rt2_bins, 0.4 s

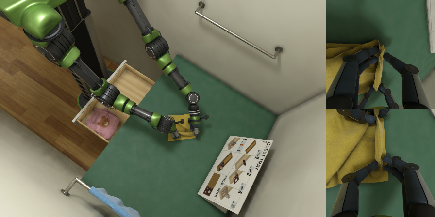R 697 -133 836, 53 -1 -85, 58 -73 37, 12, tips 0 -15 145, 12 14 146, -12 14 146. L 785 -64 837, 35 -30 -89, 56 -70 45, 11, tips 0 15 145, 12 -13 146, -12 -14 146. Base. Camera 685 -501 2170, -10 33 -94, 85 51 9

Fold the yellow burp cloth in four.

0 132 123 129 128 128 128 210 128 129 129 128 128 128 128 128 128 131 125 131 128 128 128 214 128 128 128 128 128 128 128 128 128 128 128 128
